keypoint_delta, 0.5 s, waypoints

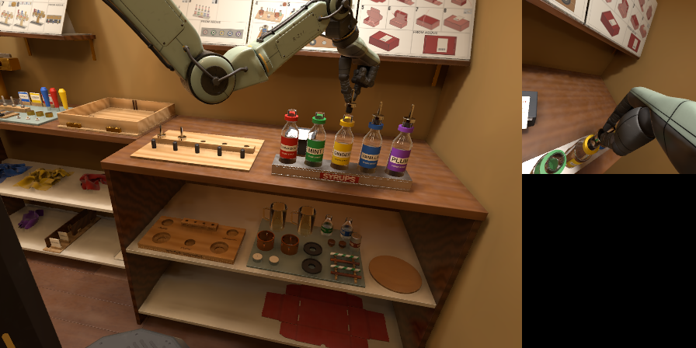R 272 171 874, 5 100 3, 88 -5 48, 0, tips 20 45 148, 22 66 150, 8 54 76, -13 52 67. Base. Camera 439, 2 45 89, 100 -4 0

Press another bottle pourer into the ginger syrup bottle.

R500510500t502512496i502488496m500500501r500500500 B500500500
